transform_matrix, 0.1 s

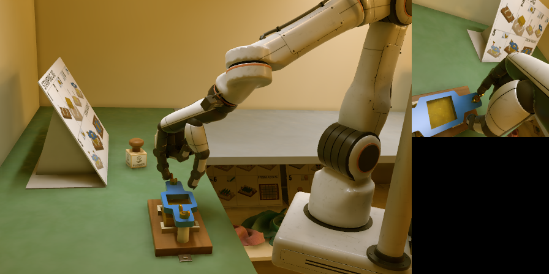R 398 245 90, 0 0 -100, 98 -21 0, 29, tips 21 31 176, 22 102 179, 9 62 106, -14 58 94, -30 55 85. Base. Camera 40 1063 467, 33 -89 -30, -93 -37 7
matrix: 0.206 0.978 0.004 0.398 0.978 -0.206 0.003 0.245 0.003 0.003 -1.000 0.090; gripper: 0.029; thumb: 0.021 0.031 0.176; index: 0.022 0.102 0.179; middle: 0.009 0.062 0.106; ring: -0.014 0.058 0.094; little: -0.030 0.055 0.085
base: 0.000 0.000 0.000

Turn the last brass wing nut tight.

matrix: 0.212 0.977 0.005 0.397 0.977 -0.212 -0.001 0.244 0.000 0.005 -1.000 0.090; gripper: 0.030; thumb: 0.021 0.032 0.176; index: 0.020 0.103 0.178; little: -0.030 0.056 0.084
